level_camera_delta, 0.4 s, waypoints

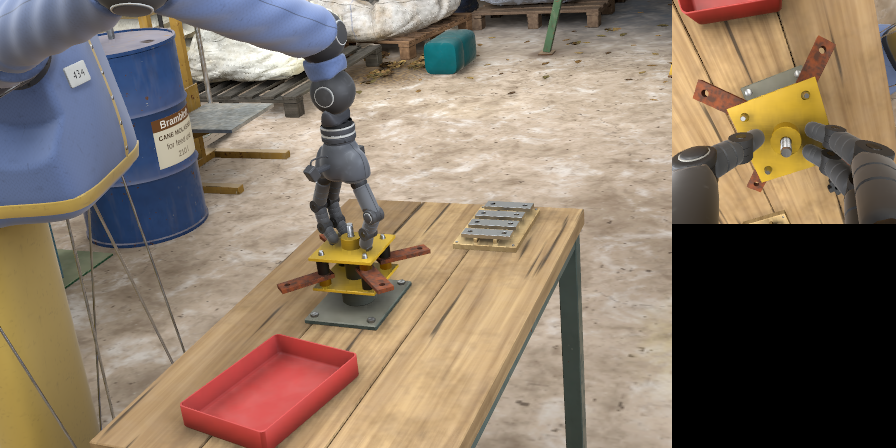R -56 676 1614, 0 100 0, -67 0 74, 48, tips 0 -36 177, 15 35 178, -15 35 178. Base. Camera 816, -5 37 93, 99 12 0

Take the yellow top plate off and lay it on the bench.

R500500500500500500493t500507500i500493500m500494500 B500500500
